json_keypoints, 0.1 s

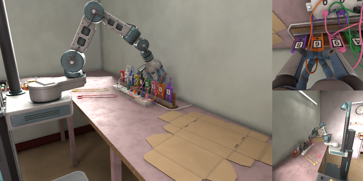R 690 -111 145, 52 -7 -85, 68 64 37, 3, tips 0 -8 154, 7 0 154, 0 14 156, -18 0 158. Base. Camera -42 -921 416, 54 79 -30, 83 -56 1
{"arm": {"points": [627.5, -102.9, 247.5, 682.2, -118.2, 141.2, 697.8, -103.5, 149.7], "thumb": [0.0, -8.3, 153.7], "index": [7.4, 0.0, 153.6], "middle": [0.0, 13.8, 155.7], "ring": [-18.2, 0.0, 158.0]}, "base": [0.0, 0.0, 0.000]}

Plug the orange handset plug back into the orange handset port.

{"arm": {"points": [628.0, -102.4, 237.0, 681.0, -116.0, 129.8, 694.8, -103.3, 136.8], "thumb": [0.0, 19.7, 131.7], "index": [-32.6, 0.0, 114.6], "middle": [0.0, -32.0, 113.3], "ring": [32.8, 0.0, 112.0]}}
